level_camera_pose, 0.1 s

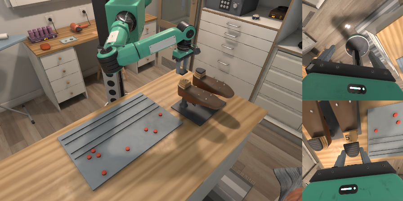R 160 561 899, 0 100 0, -73 0 -69, 45. L 233 426 1558, 0 100 0, -12 0 -99, 110. Base. Camera 797, 0 65 76, 100 0 0
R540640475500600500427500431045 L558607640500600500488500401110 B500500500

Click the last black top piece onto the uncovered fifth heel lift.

R542643472500600500428500431036
